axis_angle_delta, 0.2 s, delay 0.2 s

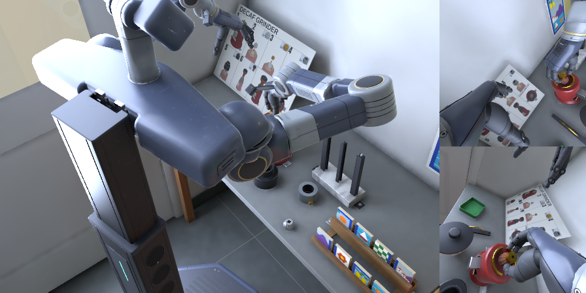R 475 2 959, 0 0 -100, 63 78 -1, 30, tips 15 24 125, 24 69 126, 6 69 125, -10 40 66, -22 39 60. L 516 189 1094, 0 0 -100, -83 56 0, 96, tips 15 12 123, 21 -106 124, 4 -106 125, -13 -107 122, -28 -104 102. Base. Camera -432 -672 1981, 48 50 -72, 65 -75 -8

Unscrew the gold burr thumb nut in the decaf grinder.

right position: 0.3 -0.1 0.0; rotation: 0.00 0.00 -1.00 38.1; thumb: 0.0 -0.1 0.0; index: 0.0 0.1 0.0; middle: 0.0 -0.1 0.0; ring: 0.0 0.0 0.0; little: 0.0 0.0 0.0
left position: 0.0 -0.1 0.0
base: 0.0 0.0 0.0
